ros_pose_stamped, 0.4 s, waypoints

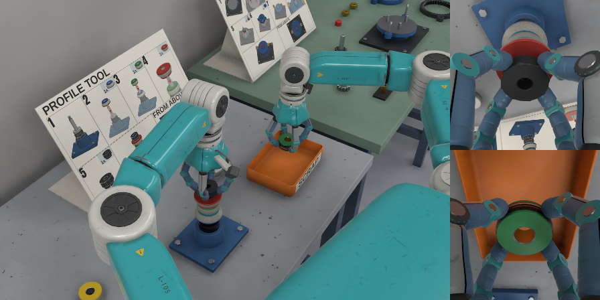R 496 -373 87, 0 0 -100, -85 53 0, 43, tips 0 -28 122, 27 0 122, 0 28 122, -29 0 122. L 459 -69 166, 0 0 -100, -57 82 0, 34, tips 0 23 122, 24 0 123, 0 -24 123, -24 0 123. Base. Camera -130 463 950, 54 -53 -65, -70 -71 0
right_pose: {position: {x: 0.4958, y: -0.3734, z: 0.0871}, orientation: {x: -0.486, y: 0.874, z: -0.001, w: 0.000}}
right_gripper: {position: 0.0429}
right_thumb: {thumb_x: 0.0000, thumb_y: -0.0280, thumb_z: 0.1220}
right_index: {index_x: 0.0275, index_y: 0.0000, index_z: 0.1223}
right_middle: {middle_x: 0.0000, middle_y: 0.0283, middle_z: 0.1221}
right_ring: {ring_x: -0.0290, ring_y: 0.0000, ring_z: 0.1224}
left_pose: {position: {x: 0.4589, y: -0.0691, z: 0.1659}, orientation: {x: 0.298, y: -0.954, z: -0.002, w: 0.002}}
left_gripper: {position: 0.0339}
left_thumb: {thumb_x: 0.0000, thumb_y: 0.0235, thumb_z: 0.1222}
left_index: {index_x: 0.0235, index_y: 0.0000, index_z: 0.1228}
left_middle: {middle_x: 0.0000, middle_y: -0.0239, middle_z: 0.1229}
left_ring: {ring_x: -0.0238, ring_y: 0.0000, ring_z: 0.1227}
base: {forward: 0.0000, left: 0.0000, turn_left: 0.000}

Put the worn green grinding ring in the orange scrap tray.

right_pose: {position: {x: 0.4954, y: -0.3734, z: 0.0881}, orientation: {x: -0.486, y: 0.874, z: -0.002, w: 0.001}}
right_gripper: {position: 0.0279}
right_thumb: {thumb_x: 0.0000, thumb_y: -0.0157, thumb_z: 0.1171}
right_index: {index_x: 0.0125, index_y: -0.0050, index_z: 0.1163}
right_middle: {middle_x: 0.0000, middle_y: 0.0122, middle_z: 0.1154}
right_ring: {ring_x: -0.0110, ring_y: -0.0050, ring_z: 0.1163}
left_pose: {position: {x: 0.4579, y: -0.0696, z: 0.1681}, orientation: {x: 0.448, y: -0.894, z: -0.001, w: 0.003}}
left_gripper: {position: 0.0455}
left_thumb: {thumb_x: 0.0000, thumb_y: 0.0301, thumb_z: 0.1224}
left_index: {index_x: 0.0308, index_y: 0.0000, index_z: 0.1230}
left_middle: {middle_x: 0.0000, middle_y: -0.0306, middle_z: 0.1231}
left_ring: {ring_x: -0.0300, ring_y: 0.0000, ring_z: 0.1232}
